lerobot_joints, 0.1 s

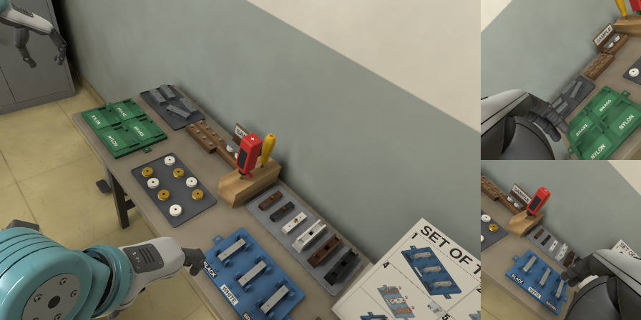R joints 118 100 -114 123 69 -57 28, 405 -441 263, 0 0 -100, 100 0 0, 96, tips 15 -12 123, 21 106 124, 4 106 125. L joints 104 62 -103 135 51 -74 81, 435 222 263, 0 0 -100, -100 0 0, 42, tips 15 -18 124, 24 -75 126, 6 -75 125. Torso joints 338. Base. Camera 342 -599 706, 52 48 -71, 78 -60 17
{"right_j1.pos": 118.3, "right_j2.pos": 100.4, "right_j3.pos": -113.5, "right_j4.pos": 123.4, "right_j5.pos": 69.2, "right_j6.pos": -57.5, "right_j7.pos": 28.5, "right_grip.pos": 100, "right_thumb_x.pos": 15.0, "right_thumb_y.pos": -12.0, "right_thumb_z.pos": 123.1, "right_index_x.pos": 21.2, "right_index_y.pos": 105.6, "right_index_z.pos": 124.3, "right_middle_x.pos": 4.0, "right_middle_y.pos": 106.3, "right_middle_z.pos": 125.3, "left_j1.pos": 103.8, "left_j2.pos": 61.8, "left_j3.pos": -103.4, "left_j4.pos": 135.3, "left_j5.pos": 51.3, "left_j6.pos": -74.2, "left_j7.pos": 80.8, "left_grip.pos": 44, "left_thumb_x.pos": 15.1, "left_thumb_y.pos": -18.0, "left_thumb_z.pos": 124.5, "left_index_x.pos": 23.9, "left_index_y.pos": -75.4, "left_index_z.pos": 125.6, "left_middle_x.pos": 5.9, "left_middle_y.pos": -75.4, "left_middle_z.pos": 125.3, "t1.pos": 338.1, "forward.pos": 0.0, "left.pos": 0.0, "turn_left.pos": 0.0}

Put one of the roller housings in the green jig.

{"right_j1.pos": 118.2, "right_j2.pos": 100.0, "right_j3.pos": -113.7, "right_j4.pos": 122.9, "right_j5.pos": 69.3, "right_j6.pos": -57.2, "right_j7.pos": 28.5, "right_grip.pos": 100, "right_thumb_x.pos": 15.0, "right_thumb_y.pos": -12.0, "right_thumb_z.pos": 123.1, "right_index_x.pos": 21.2, "right_index_y.pos": 105.6, "right_index_z.pos": 124.3, "right_middle_x.pos": 4.0, "right_middle_y.pos": 106.3, "right_middle_z.pos": 125.3, "left_j1.pos": 103.8, "left_j2.pos": 61.5, "left_j3.pos": -103.4, "left_j4.pos": 134.8, "left_j5.pos": 51.4, "left_j6.pos": -74.1, "left_j7.pos": 80.7, "left_grip.pos": 44, "left_thumb_x.pos": 15.2, "left_thumb_y.pos": -18.2, "left_thumb_z.pos": 124.5, "left_index_x.pos": 23.9, "left_index_y.pos": -75.6, "left_index_z.pos": 125.6, "left_middle_x.pos": 5.9, "left_middle_y.pos": -74.6, "left_middle_z.pos": 124.9, "t1.pos": 338.1, "forward.pos": 4.0, "left.pos": -1.4, "turn_left.pos": 0.0}
